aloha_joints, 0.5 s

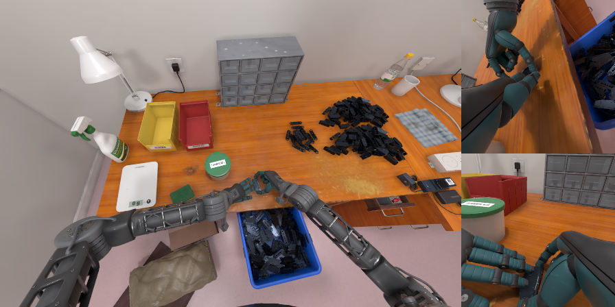R joints -20 40 -16 123 30 -40 42, 404 -164 765, 4 51 -86, 100 -1 4, 39, tips 21 9 124, 19 81 126, 6 45 63, -10 43 56. L joints 47 29 -91 113 21 -57 20, 373 -41 749, 23 14 -96, -35 94 5, 35, tips 55 -104 74, 27 -149 89, 3 -159 94, -17 -145 98. Torso joints 328. Base. Head -9 63. Camera 224 -8 1472, 45 -7 -89, -15 -99 0
[0.812, 0.505, -1.583, 1.972, 0.370, -1.000, 0.343, 0.36, 0.055, -0.104, 0.074, 0.027, -0.149, 0.089, 0.003, -0.159, 0.094, -0.017, -0.145, 0.098, -0.344, 0.700, -0.281, 2.150, 0.517, -0.704, 0.741, 0.40, 0.021, 0.009, 0.124, 0.019, 0.081, 0.126, 0.006, 0.045, 0.063, -0.010, 0.043, 0.056, 0.328, 0.000, 0.000, 0.000, -0.149, 1.101]

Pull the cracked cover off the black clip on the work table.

[0.831, 0.420, -1.628, 1.868, 0.458, -1.157, 0.303, 0.21, 0.055, -0.104, 0.074, 0.032, -0.119, 0.115, 0.014, -0.124, 0.123, -0.017, -0.145, 0.098, -0.370, 0.737, -0.245, 2.160, 0.544, -0.693, 0.742, 0.24, 0.016, 0.020, 0.124, 0.017, 0.068, 0.124, 0.006, 0.045, 0.063, -0.010, 0.043, 0.056, 0.326, 0.000, 0.000, 0.000, -0.148, 1.101]
